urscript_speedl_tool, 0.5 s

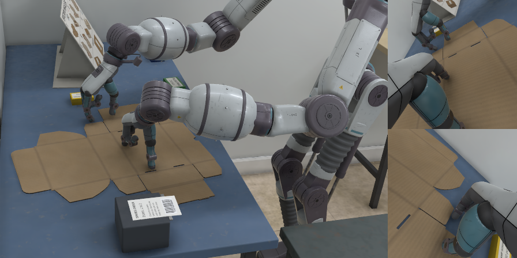R -248 851 1602, 11 99 6, -86 13 -50, 32, tips 21 22 153, 21 94 155, 8 55 93. L -113 859 1389, -1 100 0, 61 1 -79, 85, tips 22 14 151, 22 -130 153, 8 -54 93. Base. Camera 877, 3 49 87, 100 -6 0

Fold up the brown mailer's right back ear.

speedl(in_tool([0.014, 0.000, -0.017, 0.00, 0.00, 0.00]), a=5) # right
rq_move(184) # right
set_thumb([0.000, 0.000, 0.000]) # right
set_index([0.000, 0.000, 0.000]) # right
set_middle([0.000, 0.000, 0.000]) # right
speedl(in_tool([0.000, 0.000, 0.005, 0.00, 0.00, 0.02]), a=5) # left
rq_move(104) # left
set_thumb([0.000, 0.000, 0.000]) # left
set_index([0.000, 0.000, 0.000]) # left
set_middle([0.000, 0.000, 0.000]) # left
set_base([0.000, 0.000, 0.000])
